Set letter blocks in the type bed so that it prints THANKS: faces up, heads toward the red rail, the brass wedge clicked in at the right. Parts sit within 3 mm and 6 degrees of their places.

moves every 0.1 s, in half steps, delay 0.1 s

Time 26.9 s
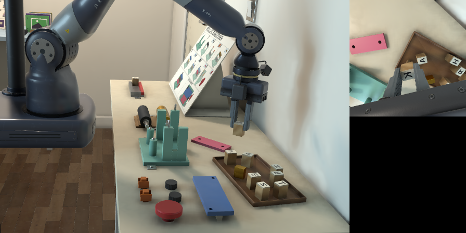C519 R550601530500600500585500447025e483492541

R450500601500544500500
R450498601502544501500
R450498601502544501500
R449498600502546501500
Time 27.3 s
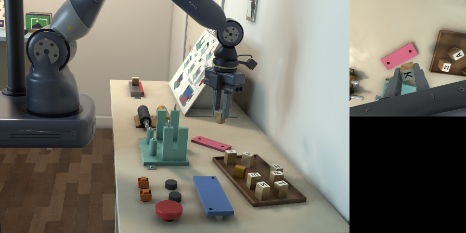C519 R539601553500600500563499422025e476486551

R449500600502546501500
R451500599502544501500
R451498599502544501500
R450498601502546501500
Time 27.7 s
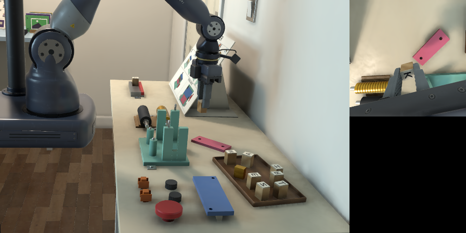C519 R529601575500600500533500406025e470483561

R450498603500546500500
R451498599500544500500
R450500601502544501500
R450500601502546501500
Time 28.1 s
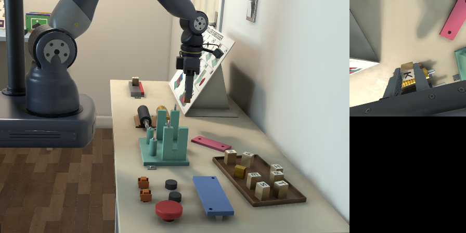C519 R518601597500600499500499400025e465482571

R450500601502546501500
R451498599502544501500
R451498599502544501500
R452498602502546501500
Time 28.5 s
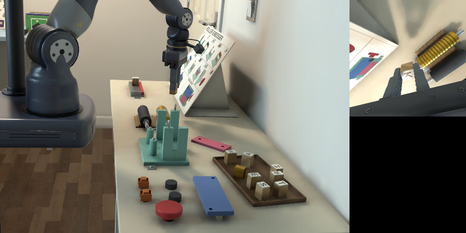C519 R507601619500600500467500406025e461483581

R450500601502546501500
R451500599500544500500
R451498599500546500500
R451498599502546501500
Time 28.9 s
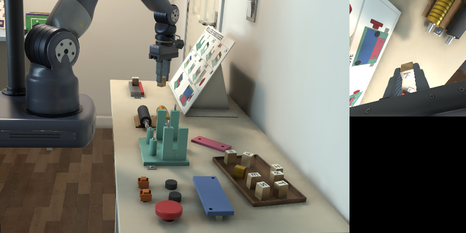C519 R497601641500600499437500422025e457487592

R451498599502546501500
R450500601502546501500
R451500599500544500500
R452502597501544498500
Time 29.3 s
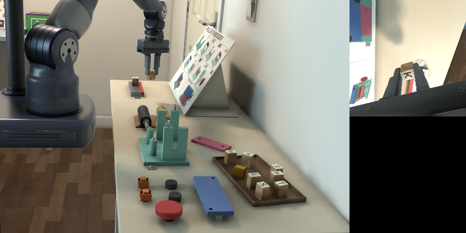C519 R486601664500600500414500448025e453493604

R451506599503542499500
R453512595502538501500
R459518580502530501500
R468524563500520500500
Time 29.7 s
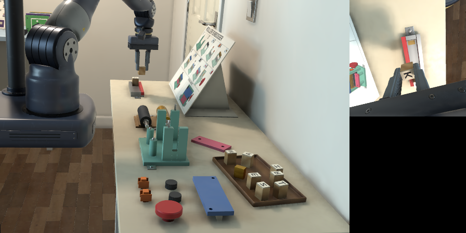C519 R476602685500600500403500477025e449503616

R481526537
R490526520502502501500
R495514507
hold
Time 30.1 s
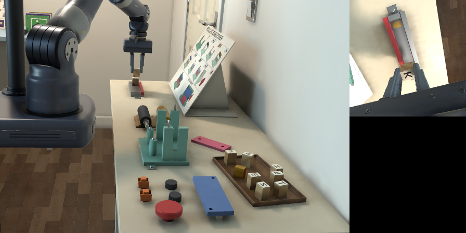C519 R471608695500600499401500486025e448512624

hold
hold
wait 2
R502500494
hold
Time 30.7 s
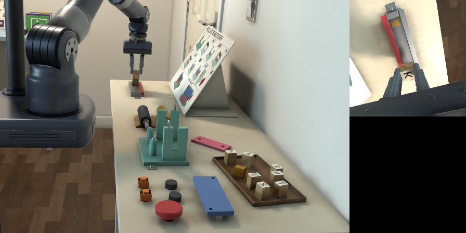C519 R471609695500600500401500486025e448512624

hold
hold
R497514501
R497528503
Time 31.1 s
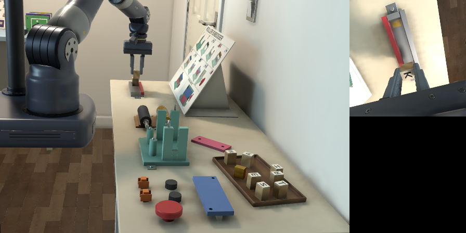C519 R472609695500600500401500486025e448512624

R497530503
R498524499
R499520497
R501518498
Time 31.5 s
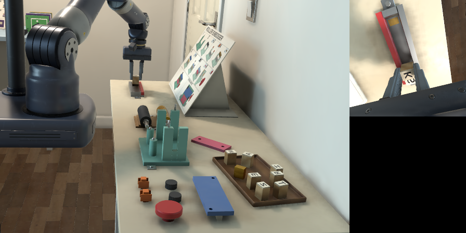C519 R471616696500600500401500486025e448515626

R499514502
R498510504
R498502504
hold
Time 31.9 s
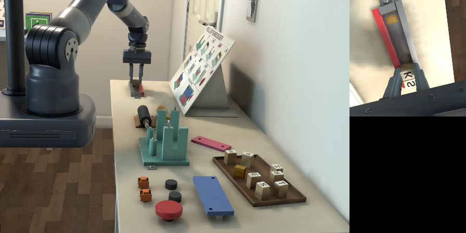C519 R471619697500600500401500486025e448518627

hold
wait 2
R500498500501502498515
hold
hold
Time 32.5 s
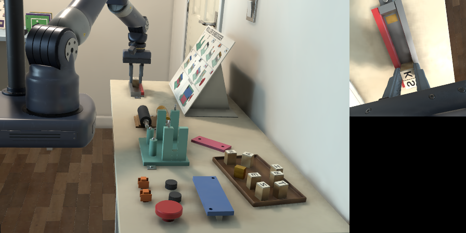C519 R471619697500600500401500486031e448518627

hold
hold
hold
R500476496
R502454490500498500500
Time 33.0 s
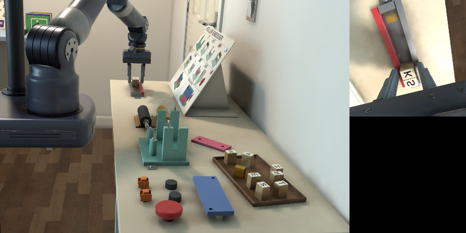C519 R471618697500600500401500487040e448518627

R514444465500496500503
R527450433499492502500
R534462410500482500500
R539478399500474500500
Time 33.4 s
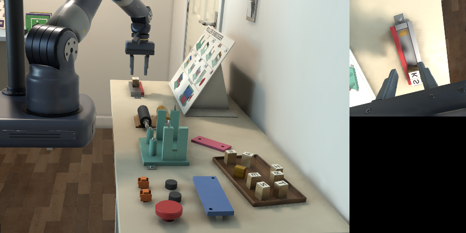C519 R475607687500600500402500481043e449508620

R542488396500468500500
R543494394500464500500
R539498397500464500500
R540498395498466499500
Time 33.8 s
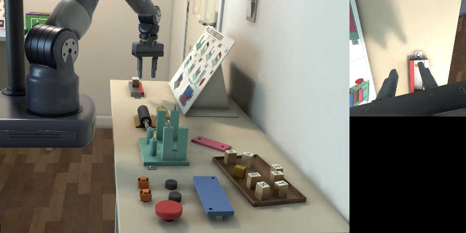C519 R484606664500600501409500457043e452495607

R541498398498466499500
R541498398500464500500
R541498398500464500500
R540498395498464499500
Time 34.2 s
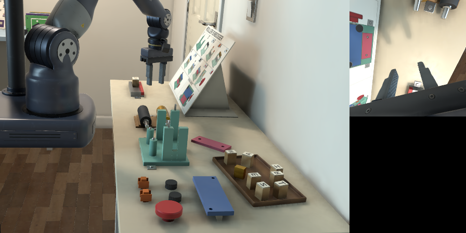C519 R493605642500600501424501435043e456488595

R541498394498464499500
R543498394498464499500
R541500398500466500500
R542500396500464500500
